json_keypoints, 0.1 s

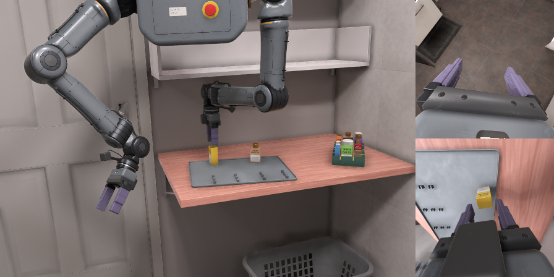R 337 -18 112, 0 0 -100, 95 33 0, 52. L -204 271 53, -59 33 -74, 70 67 -26, 94. Base. Camera -1241 -125 536, 96 8 -25, 7 -100 -4
{"right": {"points": [336.5, -18.2, 232.1, 302.4, -29.8, 112.1, 370.8, -6.3, 112.1]}, "left": {"points": [-133.5, 230.9, 141.5, -164.2, 308.9, 38.4, -243.9, 232.7, 67.5]}, "base": [0.0, 0.0, 0.000]}

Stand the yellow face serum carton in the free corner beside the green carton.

{"right": {"points": [336.9, -19.2, 226.1, 302.8, -30.7, 106.0, 371.2, -7.2, 106.2]}, "left": {"points": [-133.5, 230.9, 141.5, -164.3, 308.9, 38.4, -243.9, 232.7, 67.6]}, "base": [0.0, -0.1, 0.000]}
